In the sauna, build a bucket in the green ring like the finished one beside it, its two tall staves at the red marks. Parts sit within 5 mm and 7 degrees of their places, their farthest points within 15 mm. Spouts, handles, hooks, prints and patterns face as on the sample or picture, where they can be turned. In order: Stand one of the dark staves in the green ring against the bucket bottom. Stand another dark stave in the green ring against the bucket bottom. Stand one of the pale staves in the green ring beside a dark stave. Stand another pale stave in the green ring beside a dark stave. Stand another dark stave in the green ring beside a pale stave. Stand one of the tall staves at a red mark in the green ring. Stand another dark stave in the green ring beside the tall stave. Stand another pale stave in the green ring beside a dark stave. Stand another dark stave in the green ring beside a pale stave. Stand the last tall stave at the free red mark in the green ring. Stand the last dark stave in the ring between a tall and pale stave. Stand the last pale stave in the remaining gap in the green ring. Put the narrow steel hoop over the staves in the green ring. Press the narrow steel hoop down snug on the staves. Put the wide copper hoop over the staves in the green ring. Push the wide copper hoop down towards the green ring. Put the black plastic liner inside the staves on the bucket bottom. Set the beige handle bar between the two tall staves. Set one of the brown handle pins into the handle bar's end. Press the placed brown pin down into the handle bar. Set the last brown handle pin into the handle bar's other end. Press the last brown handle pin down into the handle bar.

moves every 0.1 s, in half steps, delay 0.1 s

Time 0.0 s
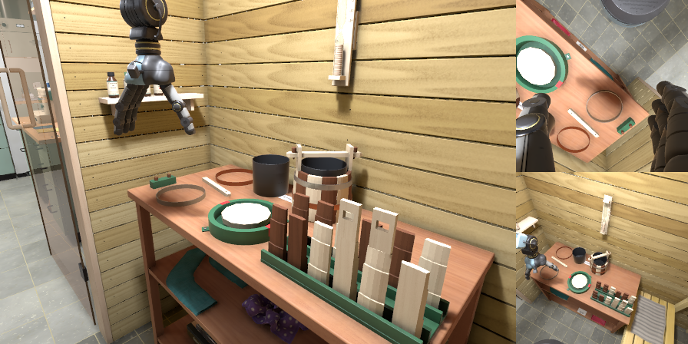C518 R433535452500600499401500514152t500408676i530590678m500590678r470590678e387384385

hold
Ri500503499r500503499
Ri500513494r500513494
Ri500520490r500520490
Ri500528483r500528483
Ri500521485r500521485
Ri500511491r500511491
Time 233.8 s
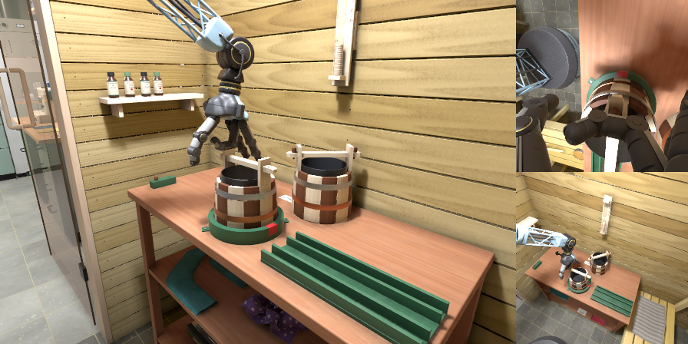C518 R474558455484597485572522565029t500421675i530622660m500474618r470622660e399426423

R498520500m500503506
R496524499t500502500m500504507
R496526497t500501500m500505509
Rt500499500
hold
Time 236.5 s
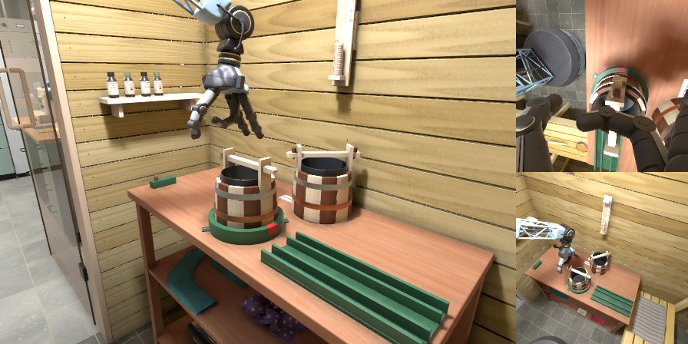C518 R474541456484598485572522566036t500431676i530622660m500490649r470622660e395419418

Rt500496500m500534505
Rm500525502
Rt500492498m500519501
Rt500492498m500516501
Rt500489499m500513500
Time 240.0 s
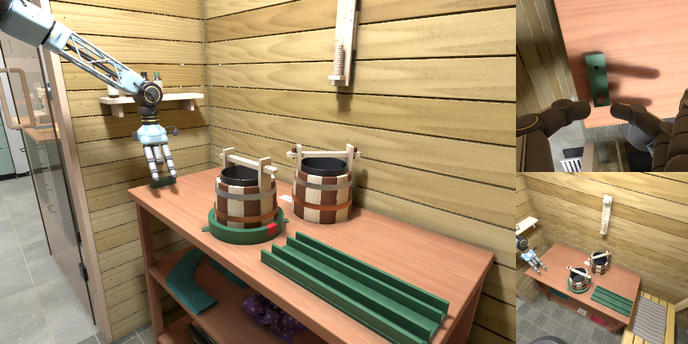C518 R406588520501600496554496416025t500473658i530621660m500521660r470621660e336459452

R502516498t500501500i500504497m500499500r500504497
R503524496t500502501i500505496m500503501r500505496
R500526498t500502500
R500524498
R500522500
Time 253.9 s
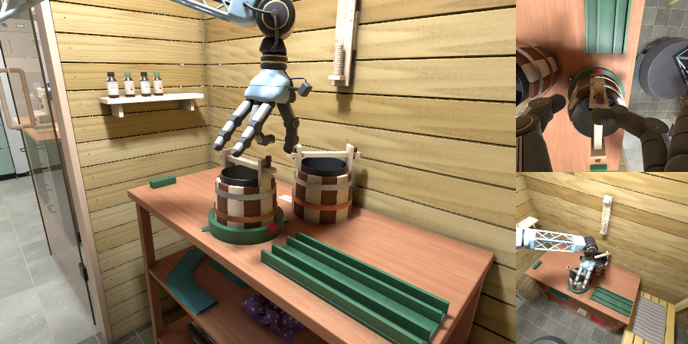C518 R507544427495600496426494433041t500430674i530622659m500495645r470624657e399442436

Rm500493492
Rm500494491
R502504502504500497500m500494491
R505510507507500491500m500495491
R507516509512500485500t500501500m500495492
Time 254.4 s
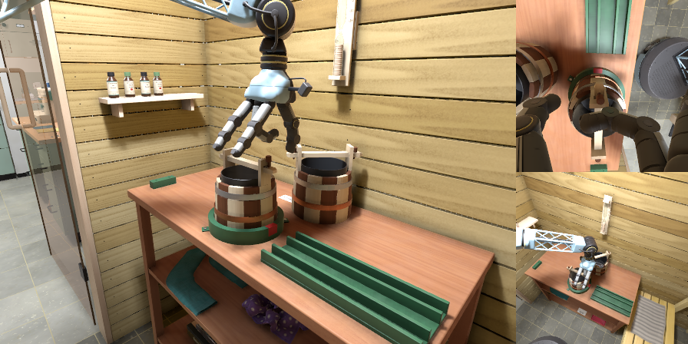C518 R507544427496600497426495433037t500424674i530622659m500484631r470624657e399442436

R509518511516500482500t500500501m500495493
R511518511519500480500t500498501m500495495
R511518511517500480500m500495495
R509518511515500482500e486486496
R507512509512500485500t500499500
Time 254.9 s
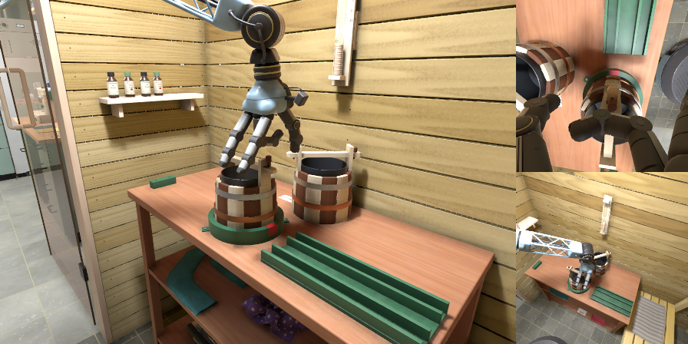C518 R510549430511599510427515434031t500423675i530622659m500477621r470624657e395437434

R504506503
Rt500501500
hold
Rt500501500
Rt500498500
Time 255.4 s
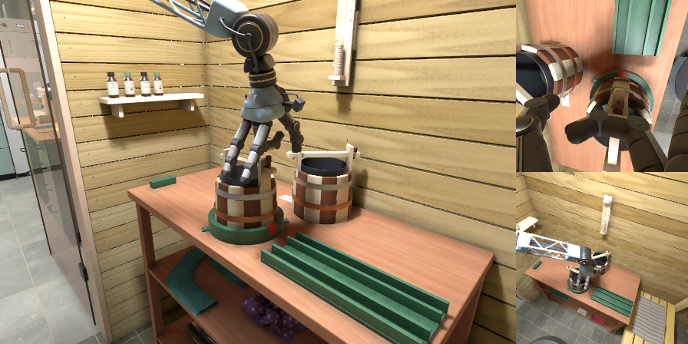C518 R511550431517597515428523435029t500423676i530622659m500475619r470624657e394435433

R498510500
R496518499
R498520500
R500516500t500501500
R500514500
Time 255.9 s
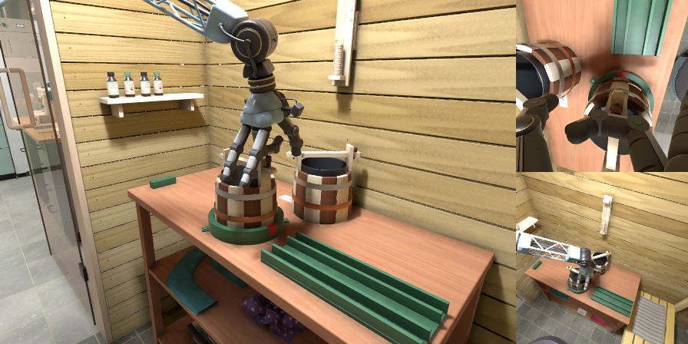C518 R510554431517597515428523435031t500421676i530622659m500475619r470624657e395436434

R500512502
R500514502
R500516502m500501503
R500516500m500501505
R500516500t500499500m500502506
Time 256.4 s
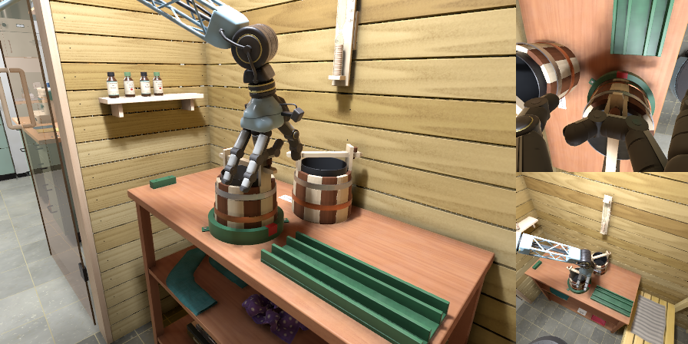C518 R510556431517597515428522435029t500422676i530622659m500474618r470624657e396438434

R500516500m500502506
R500518502m500503506
R500518500m500504505
R500518500t500501500m500504503
R500522500m500504503
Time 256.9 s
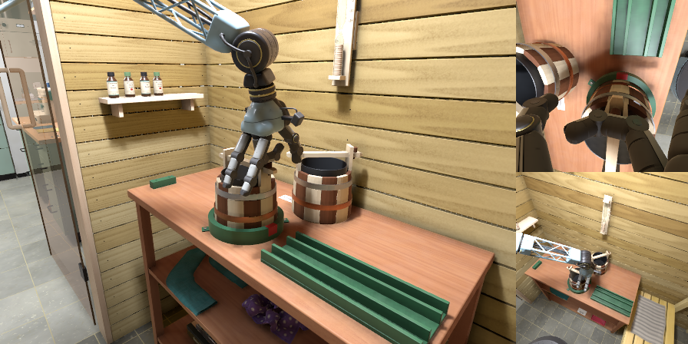C518 R511558431517597515428523435030t500420676i530622659m500474619r470624657e397439434

R500526502
Rm500504507
Rt500500499m500504509
R499524504502500498500t500500499
Rt500499500
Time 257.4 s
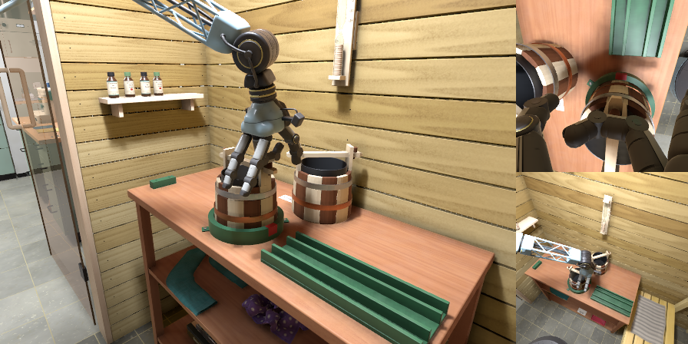C518 R511558431516598514428522435030t500422676i530622659m500474616r470624657e397439435

R500520502
R500502502
R500478502m500504509e488490496
R500444500t500501500m500504508
R498416498500500500500m500500502
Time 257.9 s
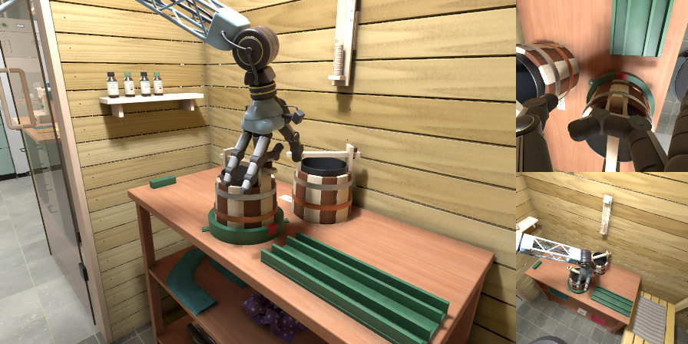C518 R511556431516598515428522435034t500420676i530622659m500478624r470624657e396438434

R498418498m500497496
R500440498m500497495
R500468502m500498495
hold
hold
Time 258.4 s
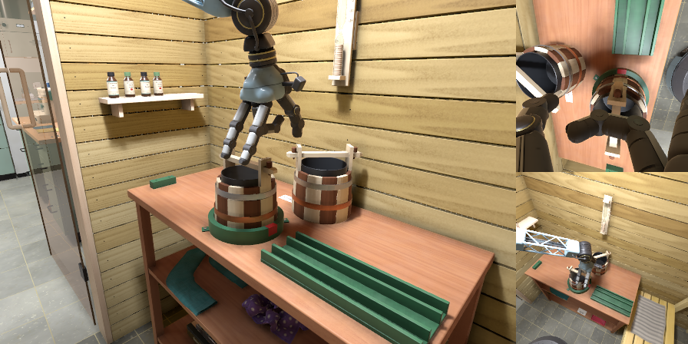C518 R510540431516598515428522435031t500421676i530622659m500475620r470624657e391431431

hold
R500482498t500511501m500514527
R500460498t500526501m500566558e488490496
R500436500t500521500m500566551
R498428502t500510500m500562528
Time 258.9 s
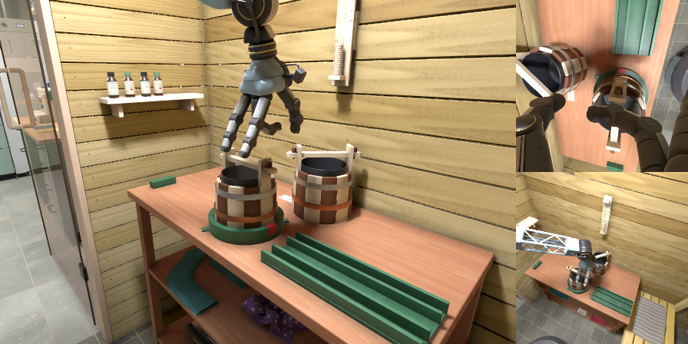C518 R510535431516598515428522435047t500436677i530622659m500506664r470624657e390430430

R500434500t500498499m500538506
R498450498t500492500m500525502
R500474500t500492498m500517500
Rt500492498m500513500
Rt500489499m500512500
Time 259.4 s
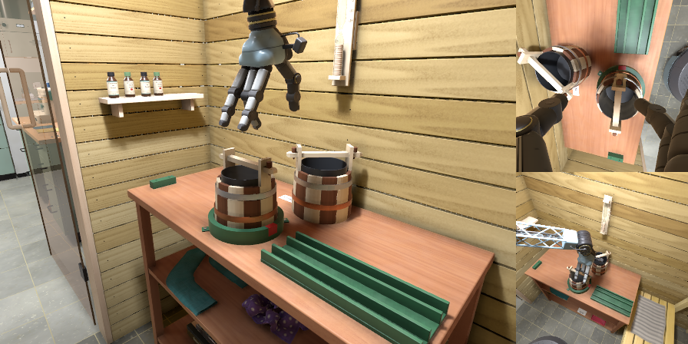C518 R510522431516598515428522435106t500434677i530622659m500563678r470624657e387425427

R500500500t500489500m500512500
Rt500489500m500511500
Rt500489500m500511500
Rt500490500m500511499
Rt500490501m500511500
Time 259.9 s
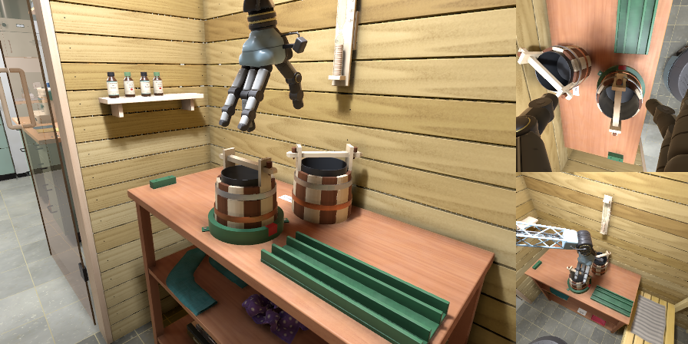C518 R510522431516598515428522435141t500418676i530622659m500582679r470624657e387425427

Rm500507500
hold
Rt500497499
hold
hold
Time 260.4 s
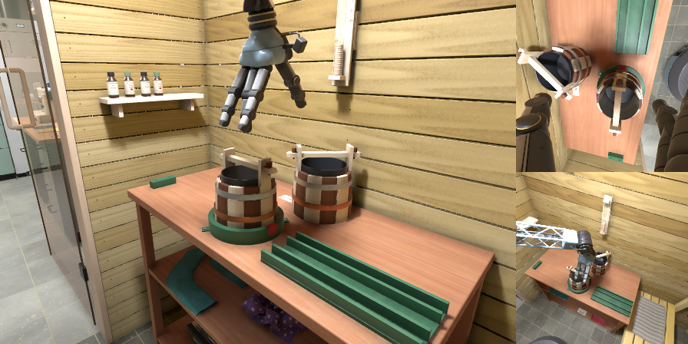C518 R510522431516598515428522435152t500409677i530622659m500591678r470624657e387425427

hold
hold
hold
hold
hold
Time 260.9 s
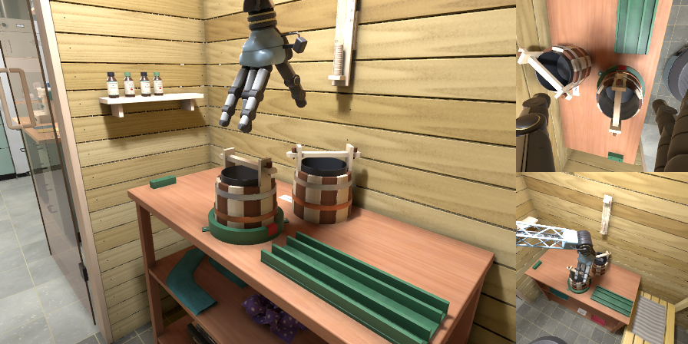C518 R510522431516598515428522435152t500408676i530622659m500591678r470624657e387425427

done
